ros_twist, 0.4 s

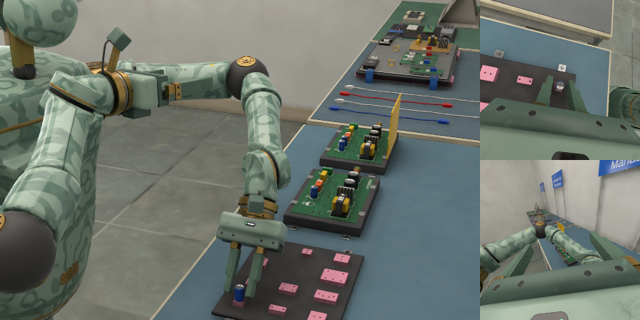R 373 60 1218, 41 91 -6, 91 -40 10, 110. L 509 -17 890, -1 -62 -78, -100 1 0, 28. Base. Camera 827 -923 1541, -31 87 -40, 94 34 1

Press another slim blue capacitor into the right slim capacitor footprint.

right_twist: {linear: {x: 0.000, y: 0.000, z: 0.000}, angular: {x: 0.00, y: 0.00, z: 0.00}}
right_gripper: {position: 0.110}
left_twist: {linear: {x: 0.002, y: 0.000, z: 0.014}, angular: {x: 0.00, y: 0.00, z: 0.00}}
left_gripper: {position: 0.000}
cmd_vel: {linear: {x: 0.000, y: 0.000}, angular: {z: 0.000}}
